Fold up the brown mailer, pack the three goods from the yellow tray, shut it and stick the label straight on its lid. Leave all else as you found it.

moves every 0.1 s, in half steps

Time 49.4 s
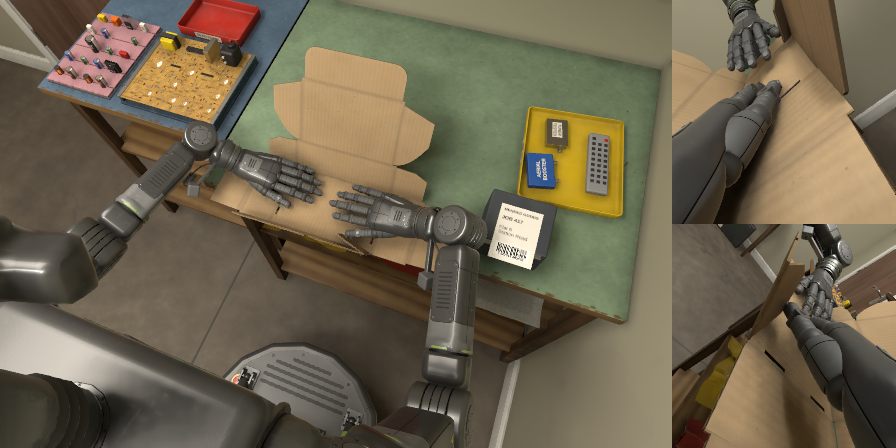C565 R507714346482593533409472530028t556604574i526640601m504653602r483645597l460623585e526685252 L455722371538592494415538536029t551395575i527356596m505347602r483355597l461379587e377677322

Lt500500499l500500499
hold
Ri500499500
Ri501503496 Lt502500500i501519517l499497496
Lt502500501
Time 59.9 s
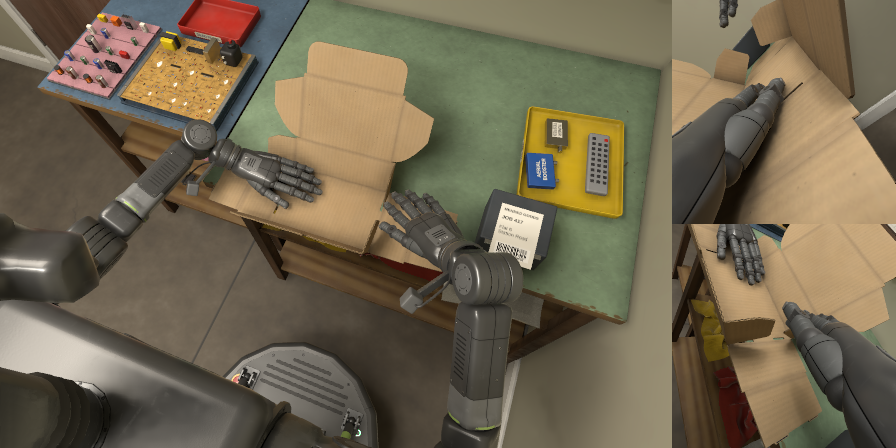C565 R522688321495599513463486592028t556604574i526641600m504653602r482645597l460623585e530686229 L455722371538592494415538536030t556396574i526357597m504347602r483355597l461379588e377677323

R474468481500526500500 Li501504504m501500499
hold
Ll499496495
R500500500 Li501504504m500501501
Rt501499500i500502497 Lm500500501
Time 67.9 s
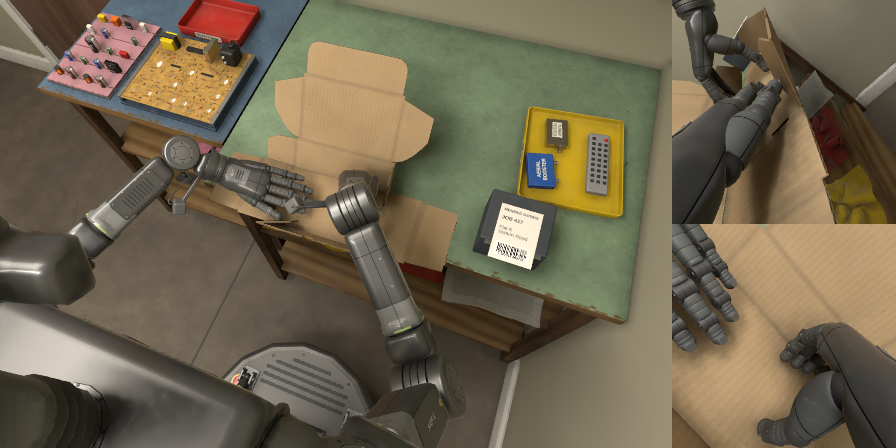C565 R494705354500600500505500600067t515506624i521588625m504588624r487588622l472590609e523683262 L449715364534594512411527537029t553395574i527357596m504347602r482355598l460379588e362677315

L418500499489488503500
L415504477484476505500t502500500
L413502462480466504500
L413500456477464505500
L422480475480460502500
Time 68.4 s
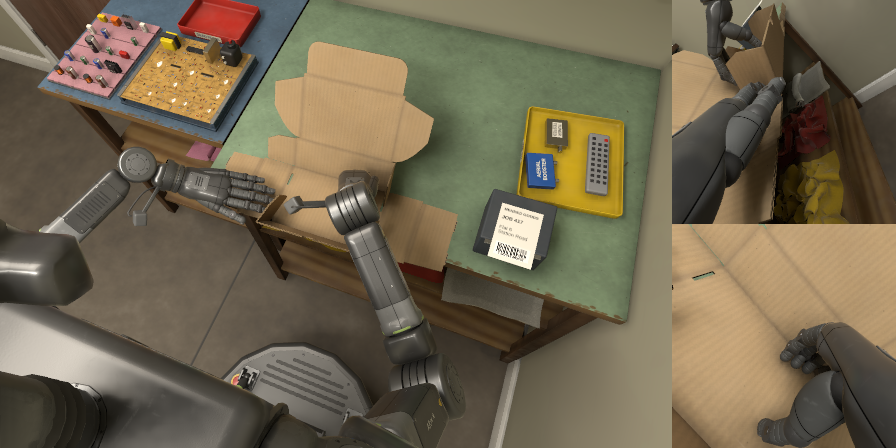C565 R494705354500600500505500600067t515506624i521588625m504588624r487588622l472590609e523683262 L430715360530595506406529519029t556396574i527357596m504347602r482355598l460379588e345673304

L428454502485456502500
L435432526490452499500
L441426534492450499500e446460471
L458444527496462501500
L481472515
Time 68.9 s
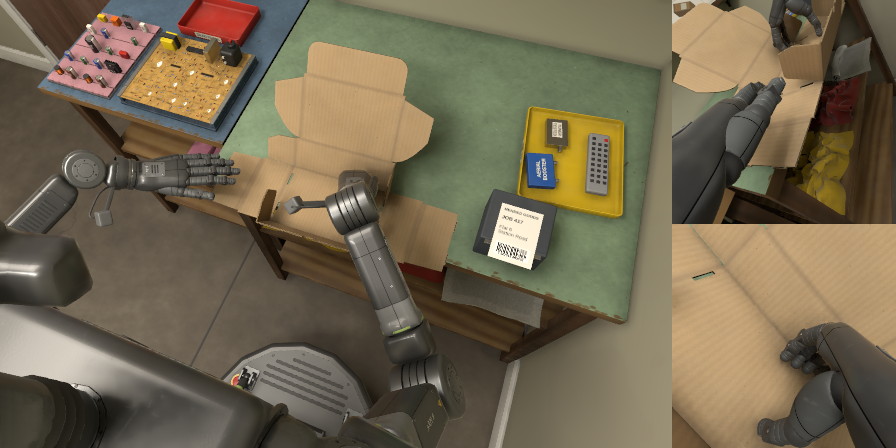C565 R494705354500600500505500600067t515506624i521588625m504588624r487588622l472590609e523683262 L412701362528596508407529478029t556396574i527357596m504347602r482355598l460379588e330665295

L498494506
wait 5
L503500503
hold
hold
Ll500501500
Lt505504503i499502504m500501501
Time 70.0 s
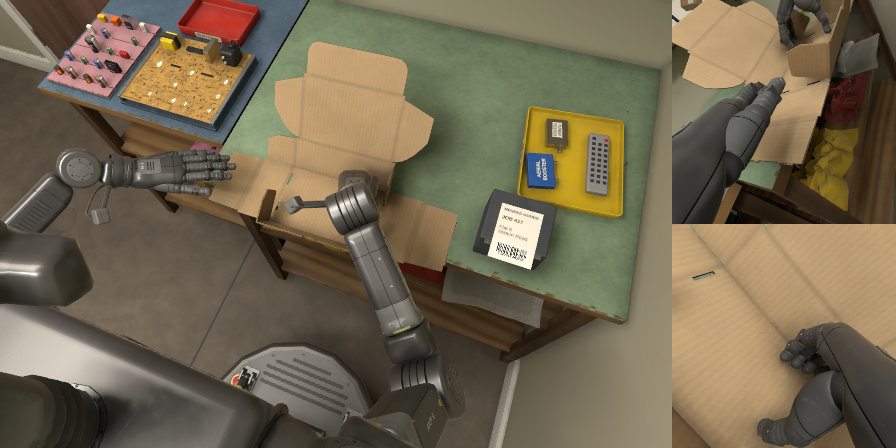C565 R494705354500600500505500600067t515506624i521588625m504588624r487588622l472590609e523683262 L412700363527596508407528477029t556396574i527357596m504347602r482355598l460380589e330664295

Lt520524515i497512513m500507506r501503503
Lt519553533i496521519m500521516r503514512l502500500
Lt494579544i495529521m500538520r504519516l506505505
Lt449590536i497524514m500535515r504524516l508508507
Lt445566519m500523507r502517510l508510508
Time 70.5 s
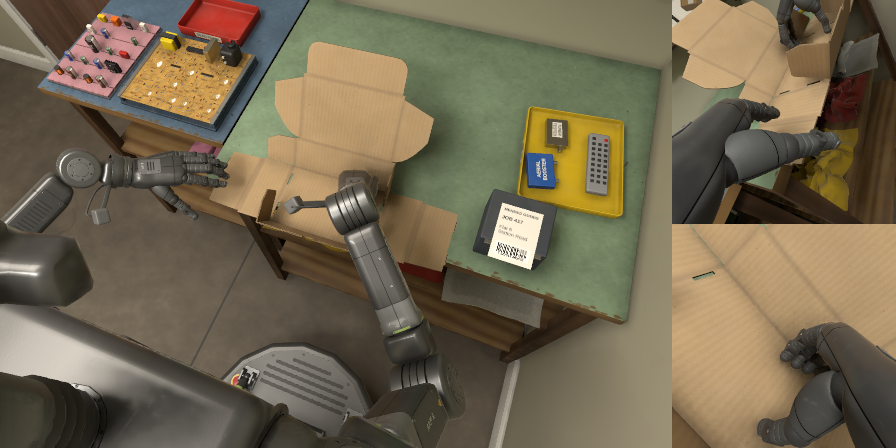C565 R494705354500600500505500600067t515506624i521588625m504588624r487588622l472590609e523683262 L412700363527596508407528477074t559474621i522388622m504383623r486375614l467387596e330664295

Lt459537502m500511502r502517507
Lt487515497r501512504
L503500503498498499500t492501499i500501500m500503500r501509502l501503502
L519490531487488488500t495494500i500505501m500505500r500508501l501504503
L542478568472472468500t496494501i500505501r500506500
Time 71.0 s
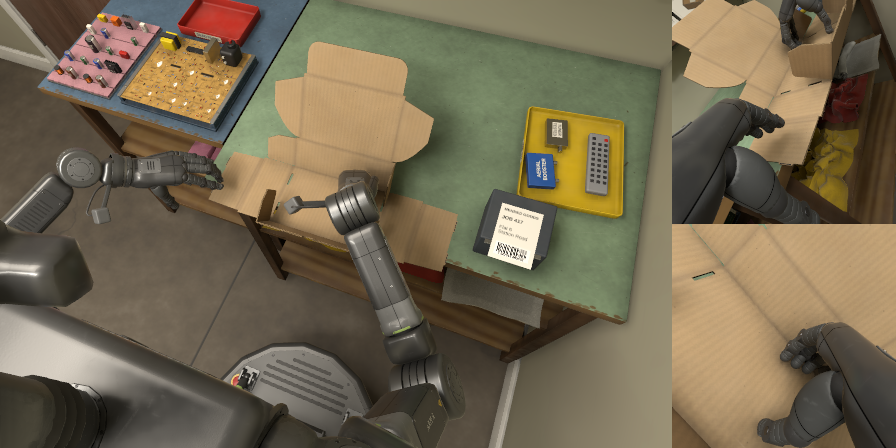C565 R494705354500600500505500600067t515506624i521588625m504588624r487588622l472590609e523683262 L412700364529595507408530474095t516507624i521399626m504395625r488395621l471396602e331665296

L557468598462460454500i500502500m500505500r500506500
L561468605457454449500t500499500i500498499m500505500r500505500l501502501
L557472604457454449500l500503501
L556478602457454449500i500496498
L556482602457454449500i500496498l500501500
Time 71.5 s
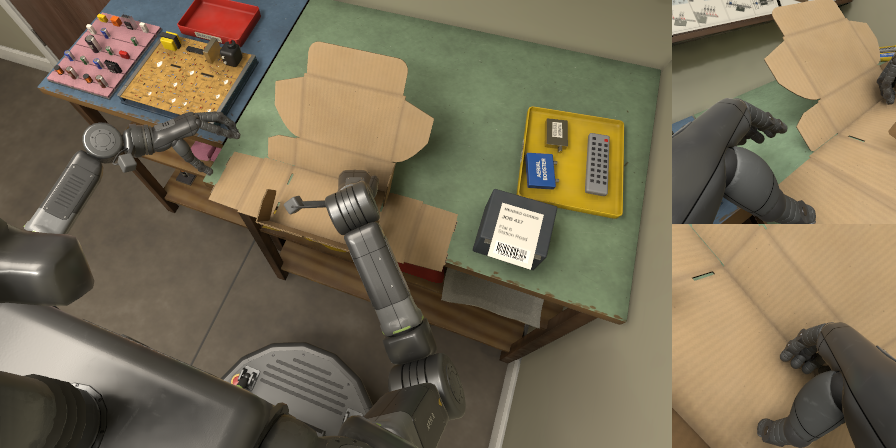C565 R494705354500600500505500600067t515506624i521588625m504588624r487588622l472590609e523683262 L425693384561579494436544437085t515504624i521405627m505402625r488402621l472401605e349675306

L555486597457454451500t500498500i500492498l500501501
L557492593457452451500t500493501i500495499m500502500
L555498591457452451500t500501500i500495498m499501500
L559516579459452451500t500502500i500501499
L565534567459454451500i500503499
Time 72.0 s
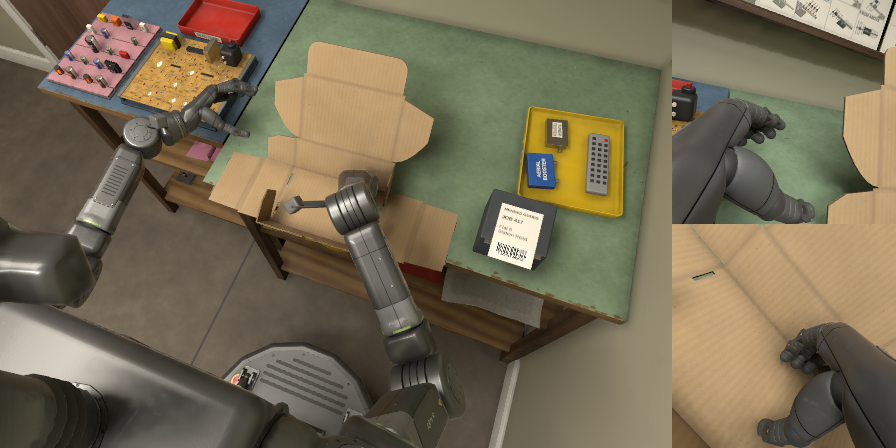C565 R494705354500600500505500600067t515506624i521588625m504588624r487588622l472590609e523683262 L441689408590543501487531406086t515502625i521400626m504403625r488402621l472402606e368681313

L574554532470466463500
L580560494485482483500
L552546460495496496500
L509518444500504500500
L486494439496510501500
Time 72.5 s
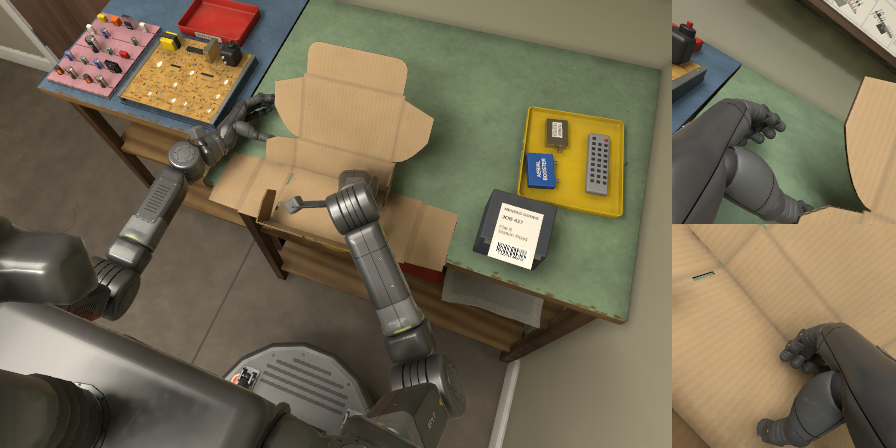C565 R494705354500600500505500600067t515506624i521588625m504588624r487588622l472590609e523683262 L454699406596528509504518402085t515503625i521403625m504403625r488402621l472402606e381687307

L492482439487516500500
L519488441480524498500
L536500444477530495500t500502499
L552506454477532493500
L561502467477532495500
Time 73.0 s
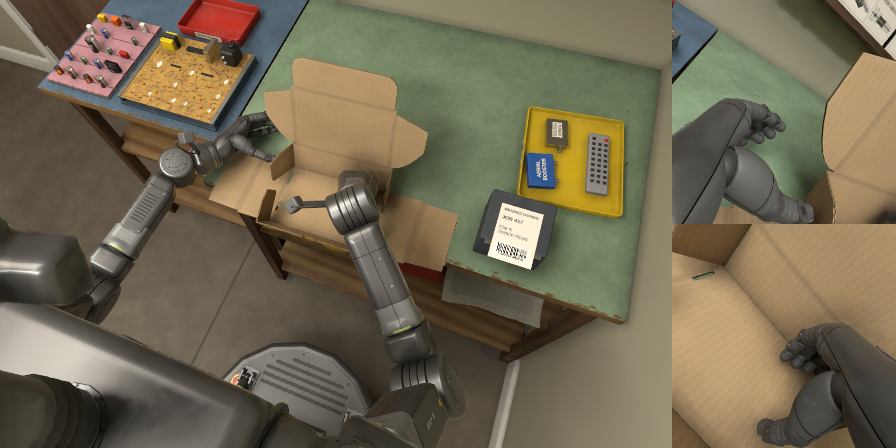C565 R494705354500600500505500600067t515506624i521588625m504588624r487588622l472590609e523683262 L457697392596525487485504401084t514502624i521403625m504403625r488402621l472402606e373687305

L565500481480532496500t501503500
L559498491487532500500t502502500
L543500497494524500500
L523498501
hold
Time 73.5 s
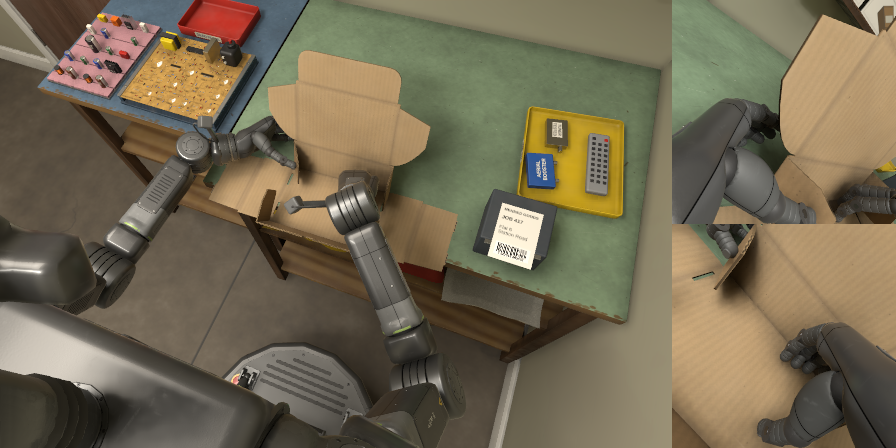C565 R494705354500600500505500600067t515506624i521588625m504588624r487588622l472590609e523683262 L468696388591521465465495407087t515505624i521403625m504403625r488402621l472402606e380683313

hold
L506508494509524490500t500499500i500502500m500501500r500502500l500501500
L512514483521548479500t500498500i500508500m500507500r500507500l500505502
L519514474542566480500i500513500m500512500r500512500l500508503
L523512467563566493500i500513500m500512500r500512500l501509503
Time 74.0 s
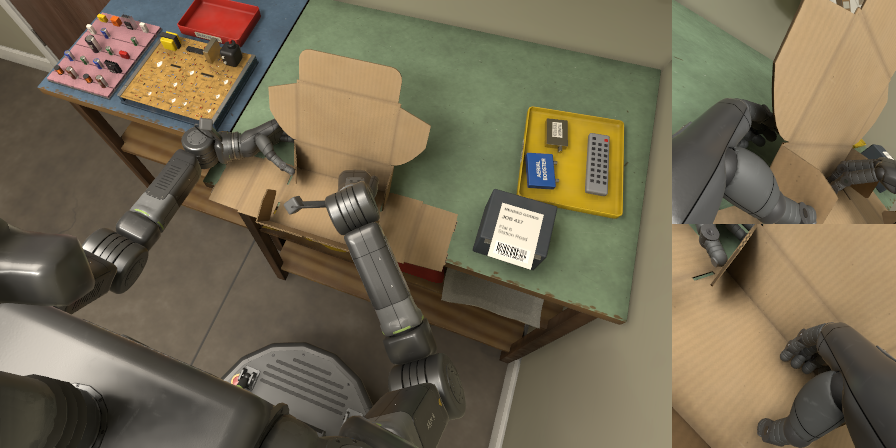C565 R494705354500600500505500600067t515506624i521588625m504588624r487588622l472590609e523683262 L469698384582519445443510418079t516504624i521411625m504410625r488409621l472407608e388679321

L527516467579554502500i500513500m500512500r500512500l501512502
L529524467582542505500t499495501i500501500m500501500r500506500l500507500
L524526478558524502500t499489501i500501500
L513522492529510501500t499489501i500499500
L504526499t493491500i500505500m500502500r500502500l500502500
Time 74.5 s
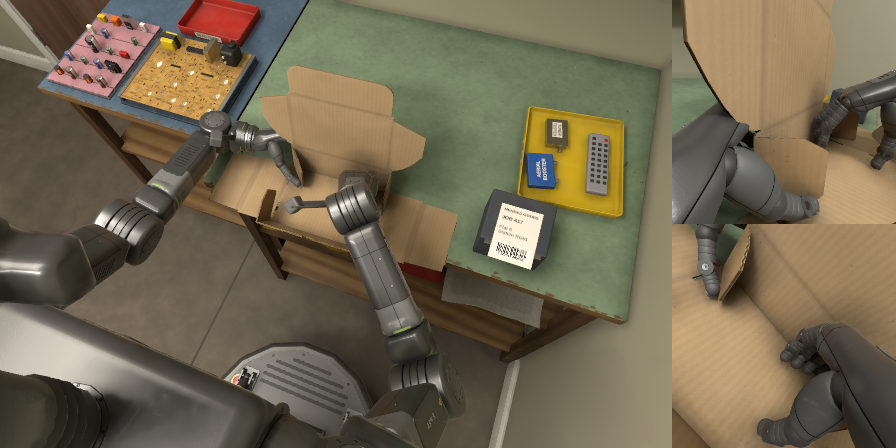C565 R494705354500600500505500600067t515506624i521588625m504588624r487588622l472590609e523683262 L473703378564549441423543453064t523496625i520418625m504415625r488420621l472417609e396672329

L504528499502500501500t489493500i501507500r500503500l500504500
L504524499t486493500i501508500m500505500r500504500l500504500
Lt484491499i501509499m500505499r500505500l500504500
Lt482491499i500510499m500506499r500505500l500504500
Lt482490498i500512498m500506499r500505500l500505500
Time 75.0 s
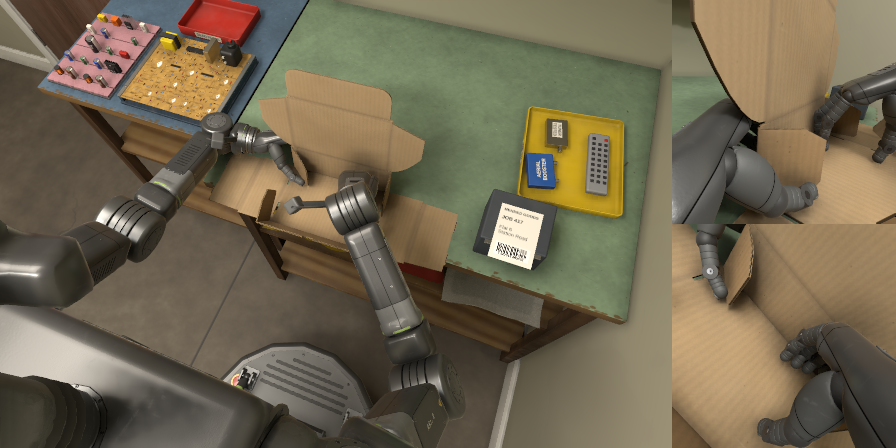C565 R494705354500600500505500600067t515506624i521588625m504588624r487588622l472590609e523683262 L473705378563550440423543453048t525485624i521423625m504422625r488426621l472423609e398671330

Lt484491498i500514498m500506499r500505500l500506500
Lt485491498i500517498m500507500r500506500l501506500
L501516498t488492499i500513499m500506500r500505500l501506500
Lt491496499i500512498m500505500r500505500l500506500
Lt493502500i500510498m500502500l499504500
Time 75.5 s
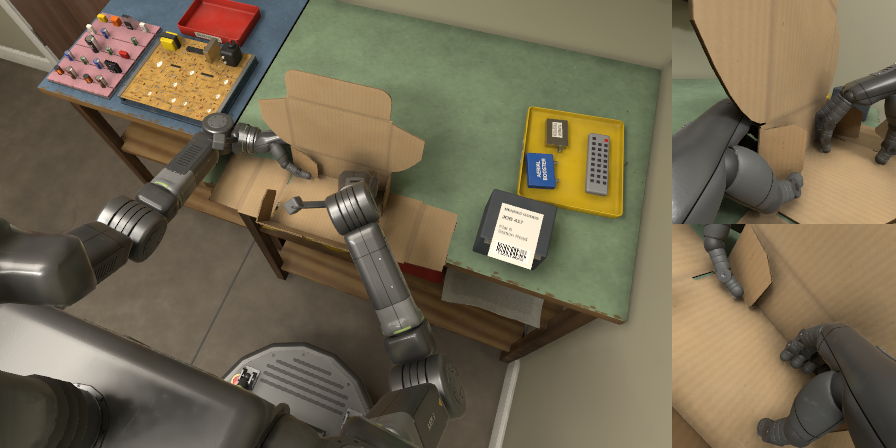C565 R494705354500600500505500600067t515507624i521588625m504588624r487588622l472590609e523683262 L474704378564549441423544453028t517472623i521427626m504431624r488433621l474429609e398671330

Lt495507501i500508499m500499501l498503500
Lt496508501i500507499r500498501l498503500
R502528488 Lt497510502i500506500r500501500l498502500
R499498483496500501500 Li500505499m500499500r500501500
R497462476500500500500 Lt498511502m500499500
R496424478504504501500t500499500 Lr499500500l497502500
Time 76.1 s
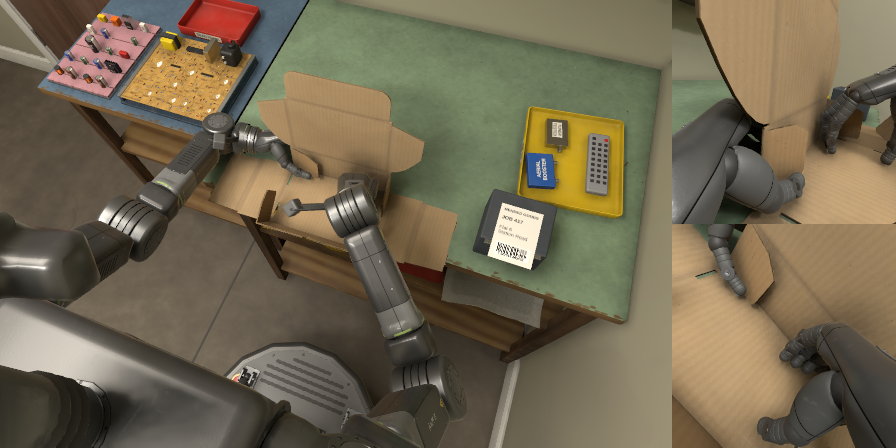C565 R494704352501600500505500600065t515507624i521587625m504588625r487588622l472590609e523684261 L474705379564549441423545454028t518473623i521430625m504430625r488435622l475431609e398671330

R498396485506506500500 Lt496511501i500502500m500499500r499500500l497502500
R504392482506510500500 Lt496510501i500501500r499501500
R510406480504510499500 Lt496510501l498503500
R511438485m500501500
hold
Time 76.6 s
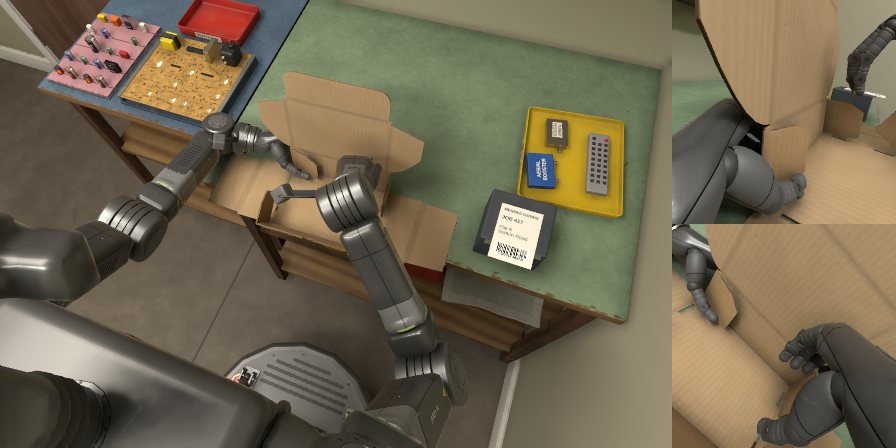C565 R495683348501600505512495599065t515507624i521587625m504587625r487588622l472590609e524680266 L474705378564550441423545454030t519475623i521431625m504430625r488434622l475431609e398671330

hold
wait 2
Lt496510501
R499500497
hold
hold
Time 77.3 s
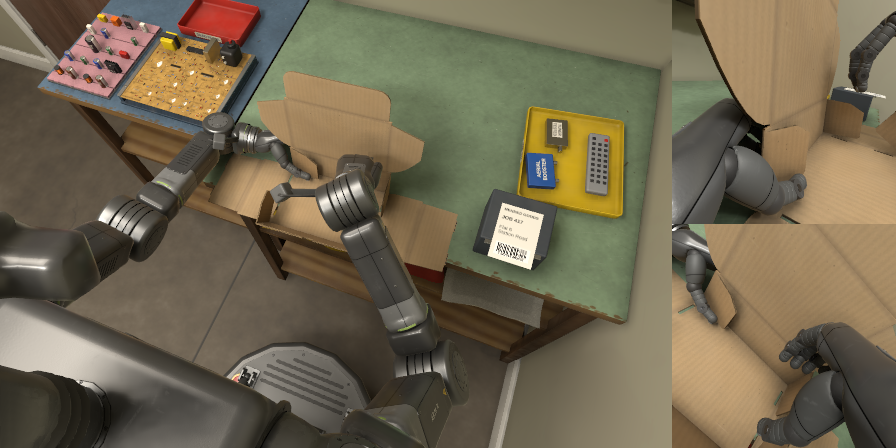C565 R495682348501600504512496599066t515507624i521587625m504588625r487588622l472590609e524680267 L474705378564550442423545454030t519475623i521431625m504429625r488435622l475431609e398671330

hold
R532492479502504501500t500497500i500503500m500503500r500502500l500502500
R563486455506508502500t500491500i500509500m500508500r500508500l500507498
R584492426512514514500t500486500i500514500m500513500r500511500l500511496
R583506409519518527500t500485499i500513500m500515500r500512500l501509496
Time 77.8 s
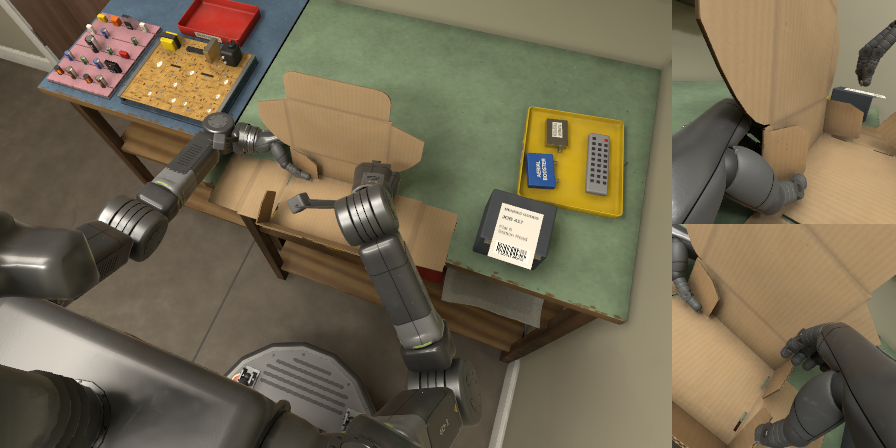C565 R504680341498600508516492598083t515498625i521596626m504595626r487596622l472597606e529682258 L474705378564550441423545454030t519475623i521431625m504429625r488435622l475431609e398671330

R582518398520520536500t500490499r500508500l500508496
R579522397521520538500t500495499i500505499r500507500
R578530399521520538500
R573538401520520538500
R569550407520520538500
